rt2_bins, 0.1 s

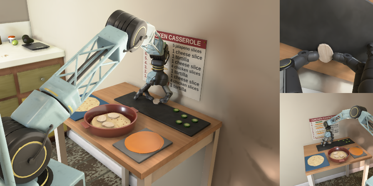R 926 17 878, 0 1 -100, -6 100 1, 33, tips 0 -31 158, 30 113 166, 0 26 160, -30 112 167. Base. Camera -273 -534 1496, 80 44 -40, 49 -87 2

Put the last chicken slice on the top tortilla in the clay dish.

0 128 128 129 128 128 128 225 128 128 128 128 128 128 128 128 128 128 128 128 128 128 128
